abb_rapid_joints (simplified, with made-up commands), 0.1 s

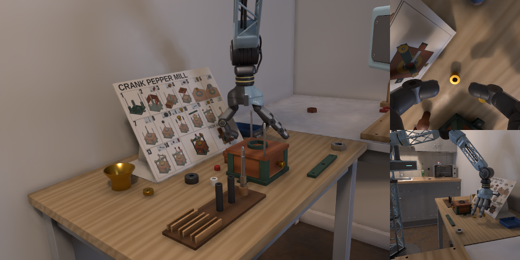R joints -41 71 -30 78 44 42 92, 775 310 864, 0 0 -100, -10 -99 0, 43, tips 0 -36 157, 30 125 156, 0 31 160, -30 124 157. Torso joints 693. Base. Camera -302 478 1212, 96 0 -28, -2 -100 -6
MoveAbsJ [-41.3,71.1,-29.5,77.8,43.6,42.4,91.8], v10, fine, tool0;
g_MoveTo 43.2;
Set_thumb [0.0,-35.7,157.0];
Set_index [30.3,125.0,156.4];
Set_middle [0.0,30.8,159.9];
Set_ring [-30.3,124.5,157.1];
Set_torso [693.5];
Set_base [0.0,0.0,0.0];

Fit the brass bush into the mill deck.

MoveAbsJ [-41.1,71.4,-29.5,77.6,43.7,42.4,91.7], v20, fine, tool0;
g_MoveTo 36.5;
Set_thumb [0.0,-32.7,158.0];
Set_index [30.3,124.9,156.5];
Set_middle [0.0,25.8,160.0];
Set_ring [-30.3,124.8,156.8];
Set_base [0.2,0.0,0.0];
